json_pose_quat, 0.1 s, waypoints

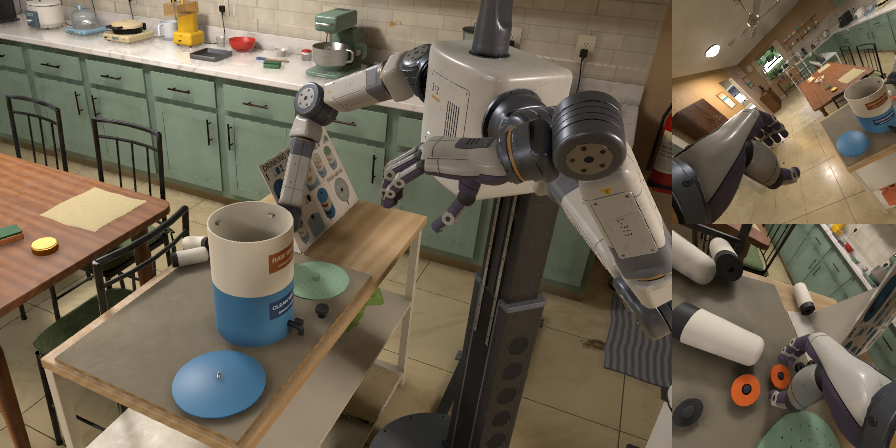R 407 -421 829, 0 -1 -100, 1 -100 1, 48, tips 15 16 125, 24 78 126, 6 79 126, -10 40 66, -21 39 60. L 394 429 1432, 30 -28 -91, -66 63 -41, 50, tips 15 -14 125, 21 -79 125, 4 -79 125, -13 -80 121, -27 -82 110. Base. Camera 707 1023 1776, -28 -83 -49, -95 31 3
{"right": {"position": [0.407, -0.421, 0.829], "rotation": [0.003, 1.000, 0.005, -0.002], "gripper": 0.048, "thumb": [0.015, 0.016, 0.125], "index": [0.024, 0.078, 0.126], "middle": [0.006, 0.079, 0.126], "ring": [-0.010, 0.040, 0.066], "little": [-0.021, 0.039, 0.060]}, "left": {"position": [0.394, 0.429, 1.432], "rotation": [0.084, -0.385, 0.899, -0.193], "gripper": 0.050, "thumb": [0.015, -0.014, 0.125], "index": [0.021, -0.079, 0.125], "middle": [0.004, -0.079, 0.125], "ring": [-0.013, -0.080, 0.121], "little": [-0.027, -0.082, 0.110]}, "base": [0.000, 0.000, 0.000]}

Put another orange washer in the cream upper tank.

{"right": {"rotation": [-0.001, 1.000, 0.008, -0.001], "gripper": 0.036, "thumb": [0.015, 0.022, 0.125], "index": [0.024, 0.073, 0.126], "middle": [0.006, 0.072, 0.126]}, "left": {"position": [0.395, 0.429, 1.432], "rotation": [0.085, -0.385, 0.899, -0.194], "ring": [-0.013, -0.080, 0.122]}}
